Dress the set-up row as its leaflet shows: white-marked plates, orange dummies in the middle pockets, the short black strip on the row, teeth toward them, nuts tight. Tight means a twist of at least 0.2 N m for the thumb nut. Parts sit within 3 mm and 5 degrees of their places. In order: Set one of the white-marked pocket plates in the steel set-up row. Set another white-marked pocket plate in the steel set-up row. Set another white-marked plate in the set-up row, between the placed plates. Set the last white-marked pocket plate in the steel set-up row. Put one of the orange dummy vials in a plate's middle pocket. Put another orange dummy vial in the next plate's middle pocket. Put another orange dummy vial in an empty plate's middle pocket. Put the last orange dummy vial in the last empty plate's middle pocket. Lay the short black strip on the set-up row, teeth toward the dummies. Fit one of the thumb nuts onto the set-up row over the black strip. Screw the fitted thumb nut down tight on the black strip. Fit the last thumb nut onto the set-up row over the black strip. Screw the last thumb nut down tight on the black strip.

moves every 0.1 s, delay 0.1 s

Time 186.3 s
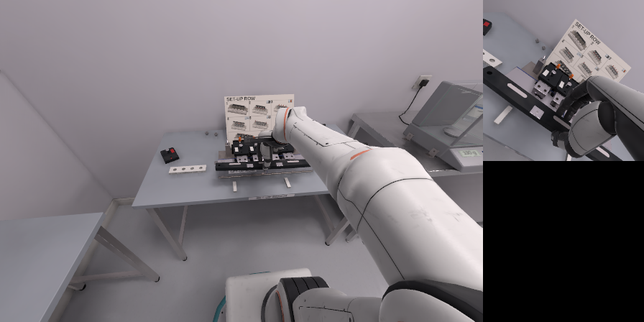C542 R525620379500600500491500600032t523542676i533595678m509596679r486560580l469559573e537536245 E494542

hold
hold
B501500500
B507502500
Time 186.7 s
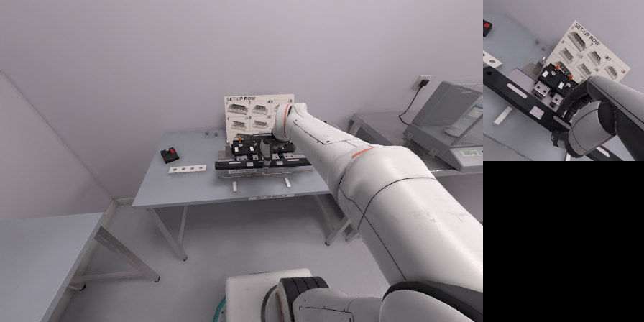C542 R524618379500600500491500600032t522542676i533595678m509596679r486561580l469559572e537536245 E494542

B518506500
B531511500
B543514500
B551517500
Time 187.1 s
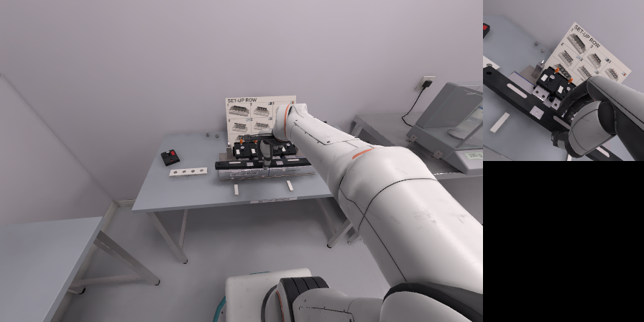C542 R524618379500600501491499600032t522542676i533595678m509596679r486561580l469559572e536536245 E494542

B556518500
R500499500 B557519499
B556518499
Rt499527491m500482492 B553517500
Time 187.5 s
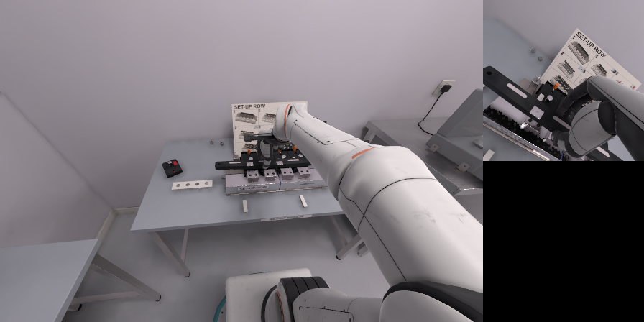C542 R524619379500600500491500600032t522542676i533595678m509596679r486561580l469559572e537536244 E494542

B546515500
B535512500
B524508500
B512504500
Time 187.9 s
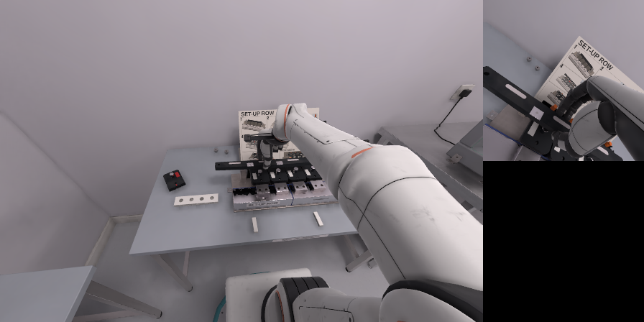C542 R525619379500600500491500600032t522542676i534594678m510596679r486561580l469559572e537536244 E494542

hold
hold
hold
hold
